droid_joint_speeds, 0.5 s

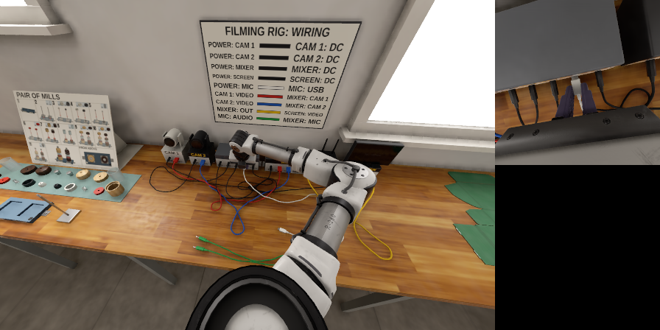R joints 41 90 -96 103 69 -75 66, 813 92 899, 36 -1 -93, 0 -100 1, 15. Torso joints 670. Base. Camera 251 10 1465, 71 8 -70, 12 -99 0

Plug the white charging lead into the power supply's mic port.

[-0.04, -0.01, 0.01, -0.09, 0.01, 0.01, -0.05, 1.00, 0.000, 0.000, 0.000, 0.000]
